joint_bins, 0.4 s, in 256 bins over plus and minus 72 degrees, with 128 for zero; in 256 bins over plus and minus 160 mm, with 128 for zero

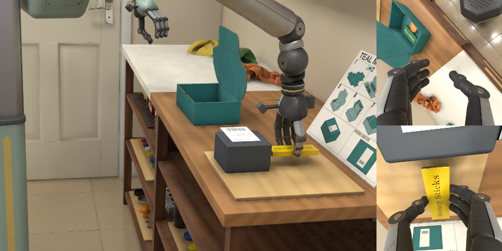R joints 89 62 -120 70 -54 8 24, 551 -550 940, 12 -1 -99, 21 98 1, 40, tips 0 -30 145, 23 27 146, 0 27 147, -23 27 147. L joints 86 77 -94 122 -55 4 72, 477 250 1087, 23 -45 -86, -39 77 -50, 40, tips 0 30 145, 23 -28 146, 0 -28 147, -23 -28 146. Torso joints 885. Base. Camera -364 -1796 1489, 41 85 -32, 91 -42 5

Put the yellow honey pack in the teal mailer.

145 144 133 165 119 115 120 50 128 128 128 128 128 128 128 128 128 128 128 128 128 128 128 127 128 128 128 81 128 128 128 128 128 128 128 128 128 128 128 128 128 128 128 128
